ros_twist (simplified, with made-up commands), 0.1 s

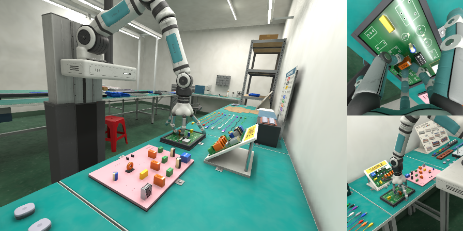R 528 158 29, 2 3 -100, 2 -100 -3, 23, tips 0 -20 147, 108 -35 133, 12 16 147, -12 15 147, -108 -35 133. Base. Camera 850 -523 275, -47 86 -22, 86 50 9

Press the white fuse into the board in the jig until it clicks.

twist: {linear: {x: 0.000, y: 0.000, z: 0.000}, angular: {x: 0.00, y: 0.00, z: 0.00}}
gripper: {position: 0.023}
thumb: {thumb_x: 0.000, thumb_y: 0.000, thumb_z: 0.000}
index: {index_x: 0.008, index_y: -0.002, index_z: -0.012}
middle: {middle_x: 0.000, middle_y: 0.000, middle_z: 0.000}
ring: {ring_x: 0.000, ring_y: 0.000, ring_z: 0.000}
little: {little_x: -0.001, little_y: -0.001, little_z: -0.010}
cmd_vel: {linear: {x: 0.000, y: 0.000}, angular: {z: 0.00}}
